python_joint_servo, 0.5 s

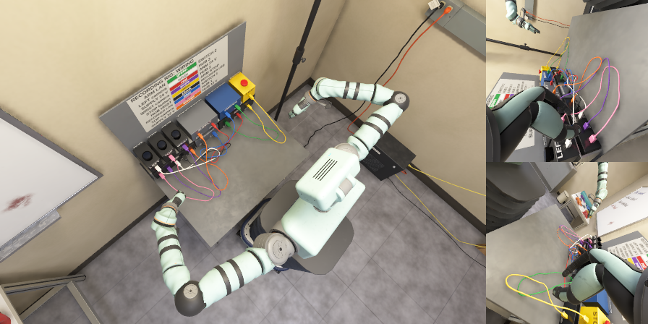R joints 88 117 -87 126 148 -56 -54, 360 -335 239, 20 -5 -98, 23 97 0, 13, tips 13 21 104, 13 57 105, 6 37 62. L joints 117 95 -130 108 -35 33 63, 489 327 202, 51 2 -86, -5 100 0, 13, tips 12 -21 105, 13 -57 105, 6 -36 62. Torso joints 265. Base. Camera 161 348 1304, 19 -29 -94, -74 -67 6
right.servo_j([1.536, 2.043, -1.524, 2.206, 2.576, -0.984, -0.936])
right.gripper.move(0.013)
right.move_thumb(0.013, 0.021, 0.104)
right.move_index(0.013, 0.057, 0.105)
right.move_middle(0.006, 0.037, 0.062)
left.servo_j([2.042, 1.652, -2.262, 1.886, -0.619, 0.568, 1.094])
left.gripper.move(0.013)
left.move_thumb(0.012, -0.021, 0.105)
left.move_index(0.013, -0.057, 0.105)
left.move_middle(0.006, -0.036, 0.062)
torso.move(0.265)
base.move(0.000, 0.000, 0.000)

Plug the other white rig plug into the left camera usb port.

right.servo_j([1.536, 2.044, -1.523, 2.208, 2.574, -0.983, -0.936])
right.gripper.move(0.012)
right.move_thumb(0.013, 0.022, 0.104)
left.servo_j([2.040, 1.659, -2.257, 1.886, -0.634, 0.585, 1.100])
left.gripper.move(0.012)
left.move_thumb(0.012, -0.022, 0.105)
